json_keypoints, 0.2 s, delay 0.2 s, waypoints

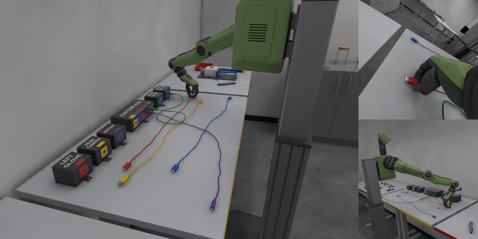R 473 -431 14, 0 -3 -100, -100 9 0, 10, tips 15 34 124, 24 60 125, 6 58 125, -10 40 64. Base. Camera -80 935 517, 39 -82 -41, -91 -42 -1
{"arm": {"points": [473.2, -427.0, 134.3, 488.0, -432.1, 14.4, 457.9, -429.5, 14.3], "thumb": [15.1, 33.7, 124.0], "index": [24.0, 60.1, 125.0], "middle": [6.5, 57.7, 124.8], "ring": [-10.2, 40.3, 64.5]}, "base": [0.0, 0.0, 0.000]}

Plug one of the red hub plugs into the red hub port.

{"arm": {"points": [472.2, -426.7, 134.0, 481.9, -431.3, 14.1, 462.0, -429.6, 14.1], "thumb": [17.2, 52.8, 117.1], "index": [22.1, 51.2, 122.3], "middle": [5.5, 49.3, 120.9], "ring": [-10.2, 40.3, 59.3]}, "base": [0.0, 0.0, -0.001]}
